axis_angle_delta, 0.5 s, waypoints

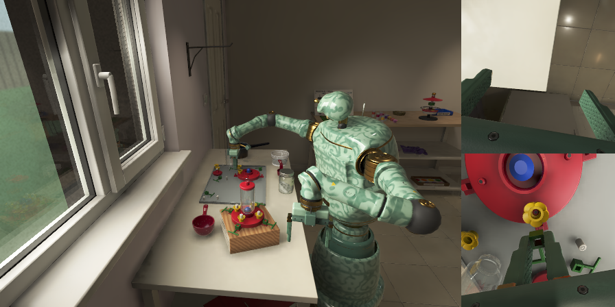R 538 -393 871, 0 1 -100, 37 93 1, 16. L 460 380 934, 6 11 -99, -90 44 0, 110. Base. Camera 826 1015 1525, -17 -91 -37, -98 20 -4

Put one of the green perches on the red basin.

right position: 0.4 0.4 -2.3; rotation: 0.00 0.02 1.00 2.0; gripper: 0.8
left position: 0.0 0.0 0.0
base: 0.0 0.0 0.0
